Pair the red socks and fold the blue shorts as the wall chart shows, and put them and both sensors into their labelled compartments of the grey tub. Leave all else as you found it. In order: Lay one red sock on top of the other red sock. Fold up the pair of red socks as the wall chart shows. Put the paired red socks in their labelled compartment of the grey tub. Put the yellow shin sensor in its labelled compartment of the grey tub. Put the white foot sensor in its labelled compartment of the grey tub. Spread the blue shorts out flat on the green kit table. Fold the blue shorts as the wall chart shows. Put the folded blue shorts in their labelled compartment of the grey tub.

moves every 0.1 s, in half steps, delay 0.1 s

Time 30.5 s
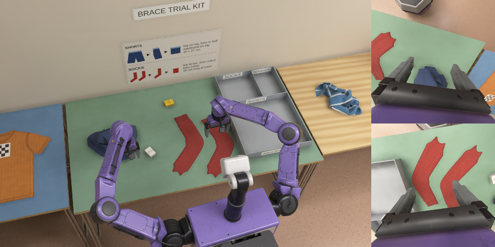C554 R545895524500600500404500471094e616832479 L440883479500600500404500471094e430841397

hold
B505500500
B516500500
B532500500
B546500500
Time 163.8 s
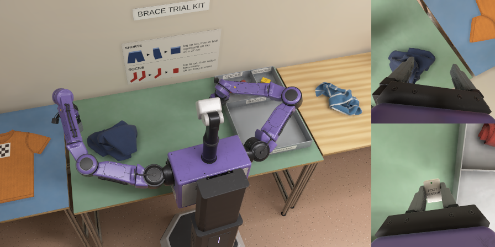C554 R551915586488596524591501542037e631845539 L368891532500600500421500561092e400868461

R625502580499510498500
R623502577501510497500
R619500574501510497500
R616500569501510497500
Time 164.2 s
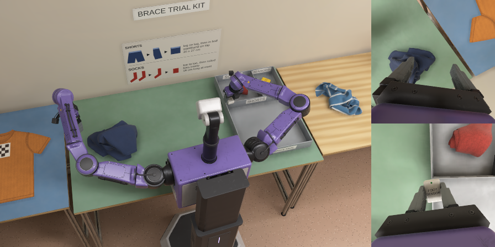C554 R571916598489597524593501537037e641852534 L368891532500600500421500561092e400868461

R611500565501508497500
R606502561501508497500
R604504560502508499500
R603504559502508499500
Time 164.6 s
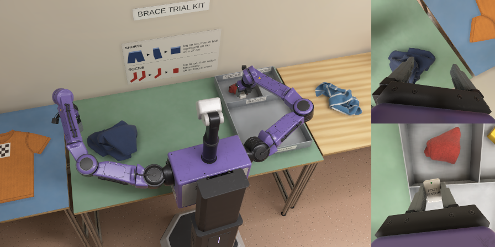C554 R588916609491597524594501533037e645857530 L368891532500600500421500561092e400868461

R601508557502508499500
R603510556
R603512556500506500500
R602514554500506500500
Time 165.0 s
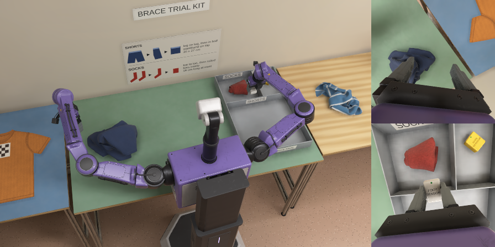C554 R605917618492596525596500529037e647859529 L368891532500600500421500561092e400868461

R597516553500508500500
R592516549
R585516546501506497500
R580516542
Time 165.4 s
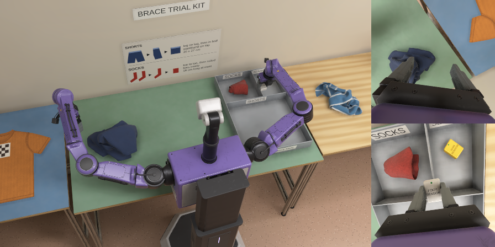C554 R620920626492597525597501526037e646860531 L368891532500600500421500561092e400868461

R571516538502504499500
R562514532502504499500
R549512526
R538510519
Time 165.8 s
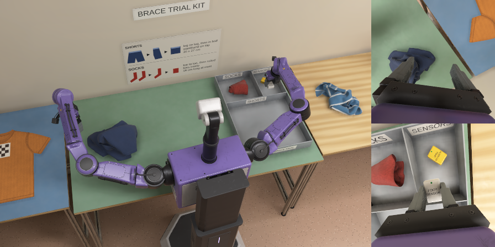C554 R632922633493597525597500524037e643861535 L368891532500600500421500561092e400868461

R524506511500502500500
hold
hold
hold
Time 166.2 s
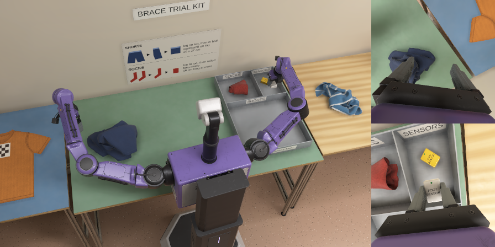C554 R636923635494597525597500523037e642862537 L368891532500600500421500561092e400868461

R500498500
hold
R500502500
R500508500
R500516500
R500522500
R500528500
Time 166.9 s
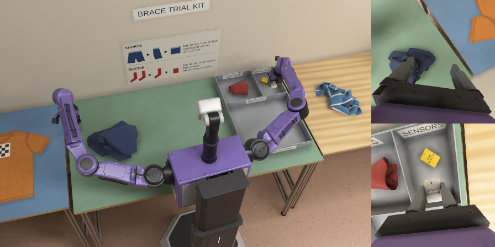C554 R636924635494597525597500523037e642862537 L368891532500600500421500561092e400868461

R502532499
R502534499
R502536499502500499500
R500538500
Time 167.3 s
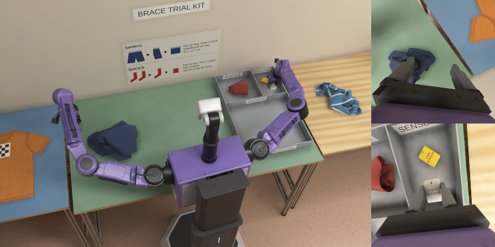C554 R636929635494597525597500523037e642863538 L368891532500600500421500561092e400868461

R499538498
R499536498
R499532498
R500526500
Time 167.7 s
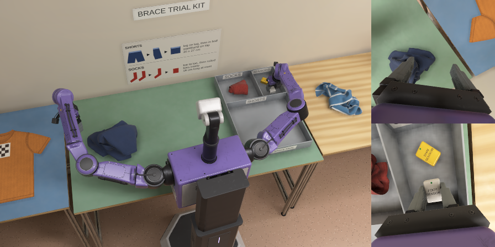C554 R636935634494596526597500523037e642865538 L368891532500600500421500561092e400868461

R500522500
R500514500
hold
hold
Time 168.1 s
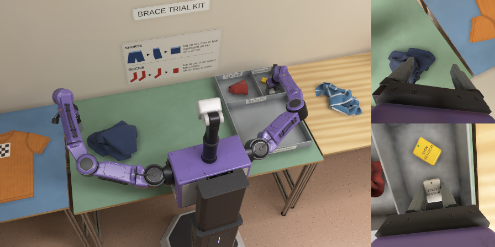C554 R636940634494596526597500523037e642867539 L368891532500600500421500561092e400868461

R500500500
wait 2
R500500500
R500502500
R500506500
R500508500
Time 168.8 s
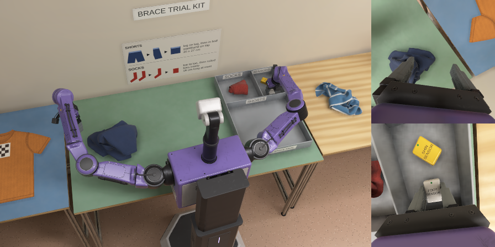C554 R636940634494596526597500523037e642867539 L368891532500600500421500561092e400868461

R500508500
R500508500
hold
hold
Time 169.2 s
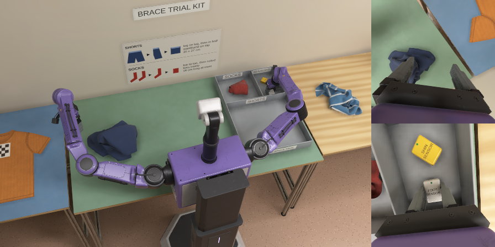C554 R636941635494596526597500523037e642867539 L368891532500600500421500561092e400868461

hold
R500504500500500500517
hold
hold
hold
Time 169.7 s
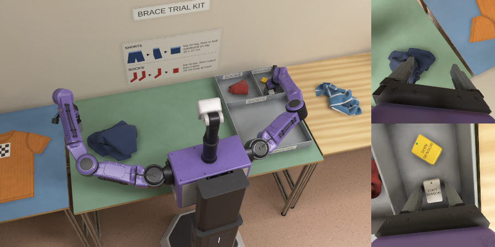C554 R636942634494596526597500523054e642867539 L368891532500600500421500561092e400868461

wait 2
R500498500
R500492500
R501484497
R501474497
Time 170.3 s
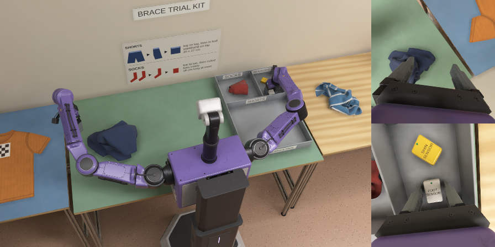C554 R636941635494596526597500523054e642867539 L368891532500600500421500561092e400868461

R500464496500500500503
R500454496
R500448496
R500444496
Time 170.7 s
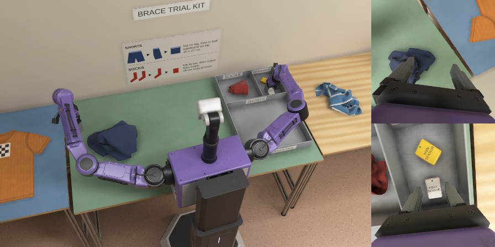C554 R636935634494596526597500523057e642866538 L368891532500600500421500561092e400868461

R498444497500500500503
R498446497
R495448496500500500504
R485452495498498501500
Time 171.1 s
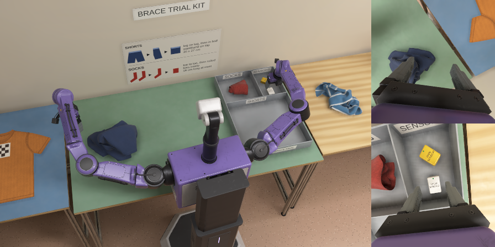C554 R636926633494596526597500523064e643863536 L368891532500600500421500561092e400868461

R474456493497494499508
R454458486497490499500
R436458481497486499509
R419458475494482499500
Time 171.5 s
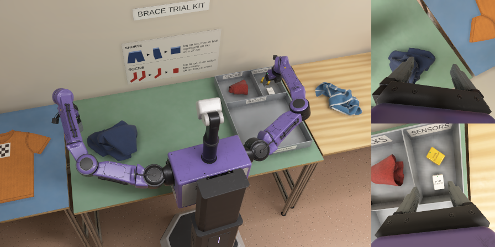C554 R631919632493597525597500526081e643861535 L368891532500600500421500561092e400868461

R409460472494478499508
R407464471494476499500
R410468473494476499505
R421474476494480499500
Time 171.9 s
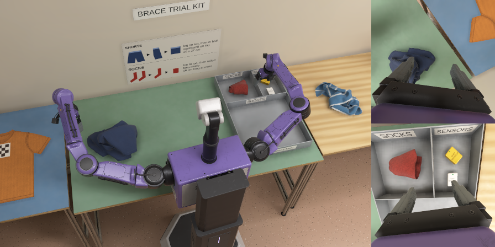C554 R617913628492597522593500537094e642857534 L368891532500600500421500561092e400868461

R436478481494484499500
R458488486
hold
hold
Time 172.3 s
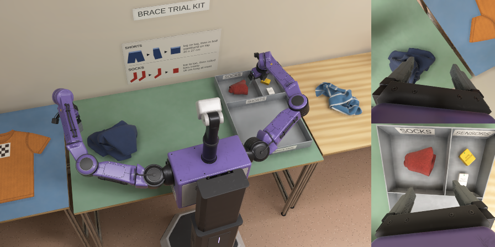C554 R607909625491598518589500545094e640854535 L368891532500600500421500561092e400868461

hold
hold
hold
R496498493501494502500 L504502500
R492496484501488502500 L509504499500498500500
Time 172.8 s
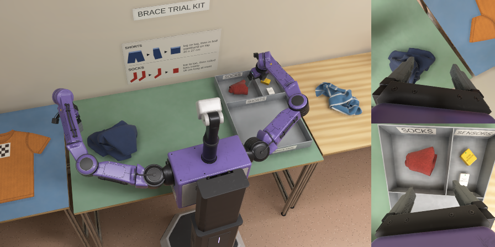C554 R606909624491598518589500545094e640854535 L368891532500600500421500561092e400868461

R487496475502482503500 L513508499500496500500
R485494469502478503500 L515508498
R481494462503476505500 L520510497500496500500
R479494459503472505500 L522512498500494500495
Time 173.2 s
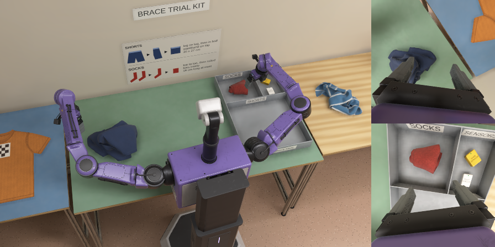C554 R604909621487597518584501554094e642855533 L370892532500600500420500560092e400868460

R476494454501468506500 L525514499500494500500
R474492450501464506500 L527516498500492500500
R472492447501462506500 L527516498500492500500
R470492444503462508500 L529518498500492500495
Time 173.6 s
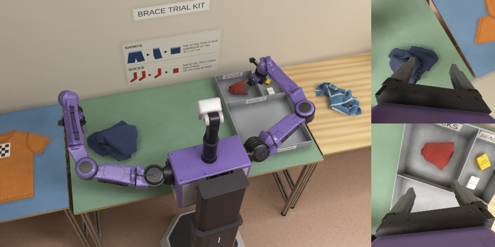C554 R600908613481597517573503568094e647858529 L374895532500600500418500557087e399869458

R469492439503460508500 L531518497500492500500
R468490437503458508500 L534518498499492498500
R469490435504456507500e522548479 L534518498499492498500
R469490435504456507500e521552480 L534518498500492500495
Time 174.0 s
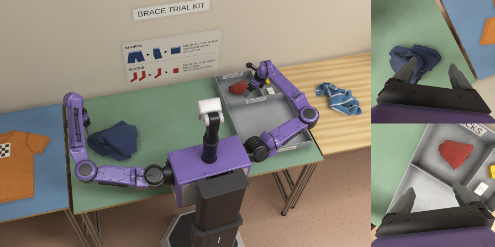C554 R595906603474595514556504583094e651863524 L379898531500600500415500553082e399871455

R468492433503456508500e517550482 L532518499500492500500
R469490435503456508500e514542484 L534518498500492500497
R469490435503456508500 L532518499500492500500
R470490436503456508500 L532518499502492499500
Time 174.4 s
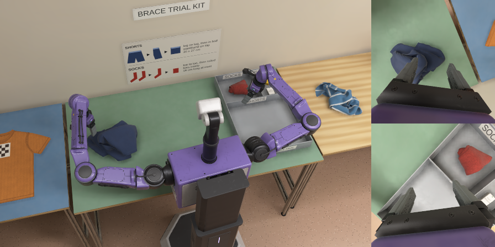C554 R590905593467594508533503594094e654871521 L384901531500600500413500549074e399872453

R471492438503458508500 L531518497502492499500
R472492440501460506500 L531518497502492499496
R473492441501462506500 L528516496500492500500
R475492445501464506500 L527516498499492498500
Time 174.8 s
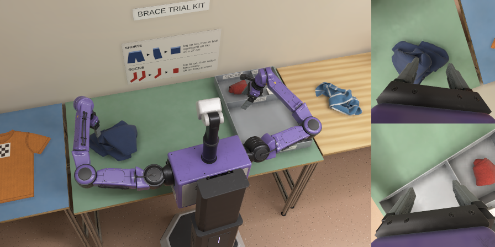C554 R585903583462593502510503599094e656876519 L389904531500600500411500545070e399873451

R475492449503466505500 L525514499499494498500
R478492453503468505500 L525514499499494498497
R481494458503472505500 L522512498500496500500
R484494463500476504500 L518510498500496500500
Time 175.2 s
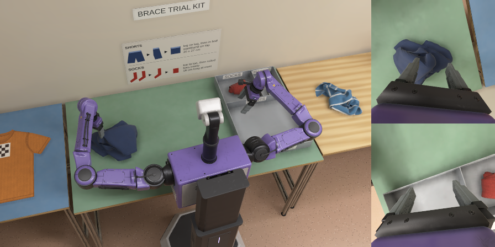C554 R581902574460591496491501600094e656878517 L393906530500600500409500541067e399873450

R486496471500480504500 L516508499500496500500
R490496476499484503500 L512506500
R492498484 L507504500
hold
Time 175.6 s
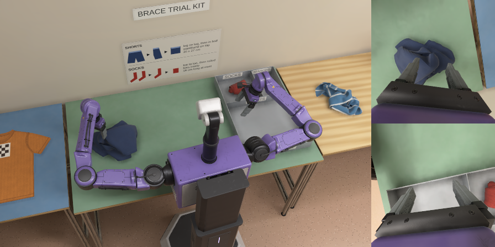C554 R579901569459591492480500598094e657879517 L396907530500600500408500539067e399874449

hold
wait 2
L500506500
L500514500
L502522499
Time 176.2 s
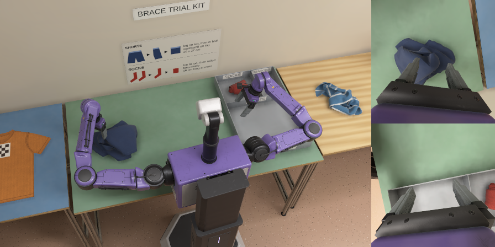C554 R579901569459591491479500598094e657879517 L396908530500600500408500539067e399874449

L500528500
L502532499
L500536500
L500538500
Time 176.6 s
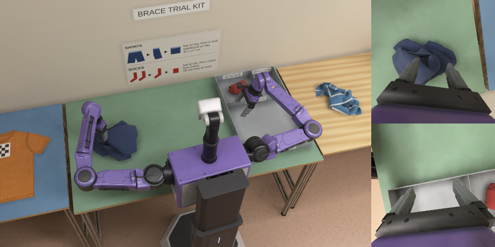C554 R579901569459591491479500598094e657879517 L396913530500600500408500539067e399874448

L500540500
L500542500
L502540499
L500536500
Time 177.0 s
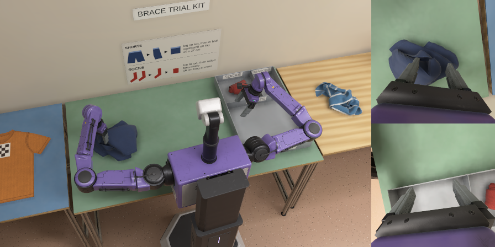C554 R579901569459591491479500598094e657879517 L396919530500600500408500539067e399876447

L502532499
L500526500
L500522500
L500514500501498502500
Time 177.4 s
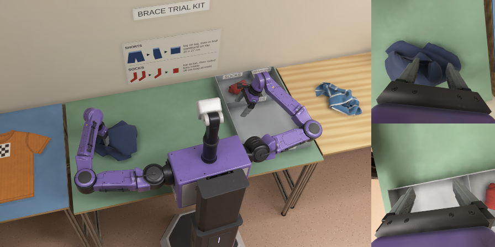C554 R579901569459591491479500598094e657879517 L396924530500600500408500539067e399876447

hold
hold
L500500500500500500500
hold
hold
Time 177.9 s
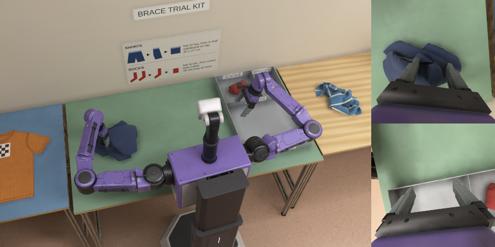C554 R579901569459591491479500598094e657879517 L396926530500600500408500539067e399877446

L500498500500500500460
L500498500500500500460
L500498500500500500460
L500500500500500500490
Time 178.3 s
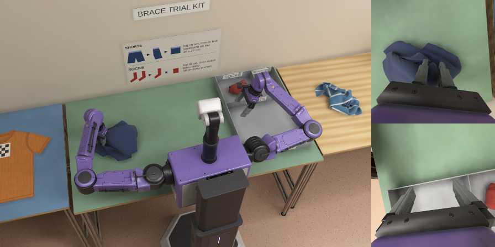C554 R579901569459591491479500598094e657879517 L396925530500600500408500539025e399877447

L500500500500500500493
L500500500500500500492
L500500500500500500494
L500500500500500500494
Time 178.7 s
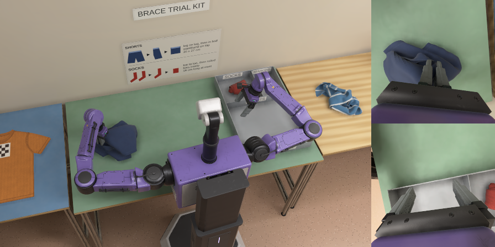C554 R579901569459591491479500598094e657879517 L396926530500600500408500539011e399877447

L500500500500500500495
L500500500500500500495
L500500500500500500495
hold
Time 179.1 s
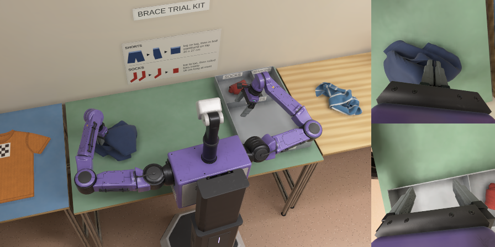C554 R579901569459591491479500598094e657879517 L396926530500600500408500539007e399877447

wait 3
L501490502
L504480502
L506468506
L509460506
L510452508
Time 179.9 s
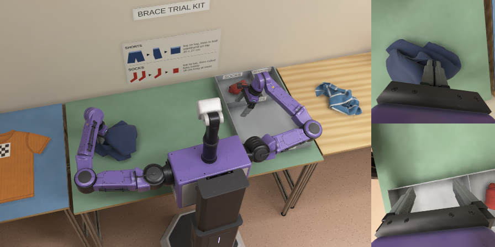C554 R579901569459591491479500598094e657879517 L397922531500600500408500539007e399876447

L512446509
L515440509
L516436511
L519434512
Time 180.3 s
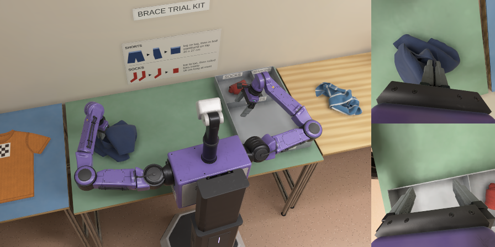C554 R579901569459591491479500598094e657879517 L399914532500600500408500539007e399874449

L519434512e500486523
L520434509e500488523
L521436508
L524436509
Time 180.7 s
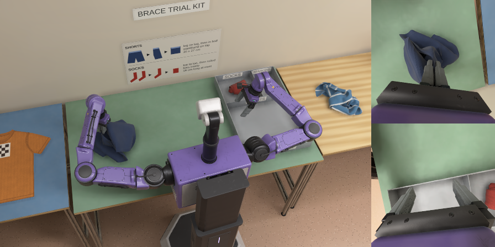C554 R579901569459591491479500598094e657879517 L402903534500600500408500539007e399872453

L529436508502500499500
L532434510
L537432510503500498500
L541430512505500497500
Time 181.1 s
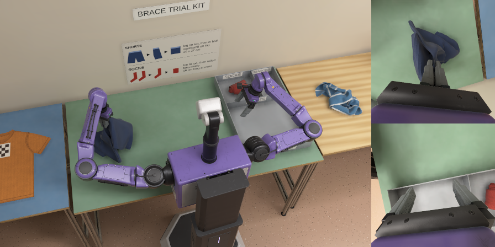C554 R579901569459591491479500598094e657879517 L407893536500600501408500539007e399868457

L545428512505502497500
L549424514507502496500
L553422514508500497500
L556420515510500496500
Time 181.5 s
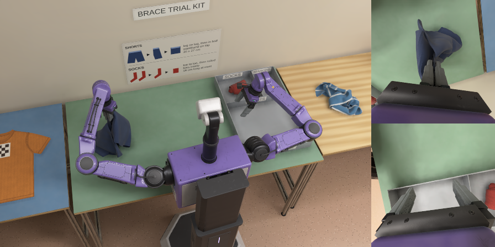C554 R579901569459591491479500598094e657879517 L414881538502600504408500539007e401863460

L559422515510500496500
L559420515510500496500
L560422517508500495500
L560422517508500495500
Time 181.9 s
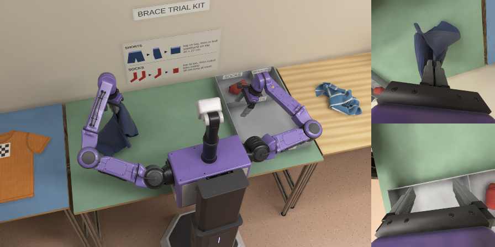C554 R579901569459591491479500598094e657879517 L423868540503600509408500539007e403856464

L562424516508500495500
L559426515511500495500
L559428515511500495500
L556432515511500495500
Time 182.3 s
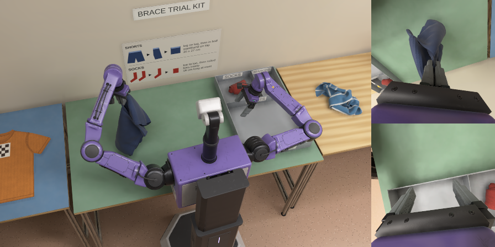C554 R579901569459591491479500598094e657879517 L433856543506599514408500539007e407848468

L553436514510500496500
L551440513510500496500
L547444511510500496500
L544450510510500496500
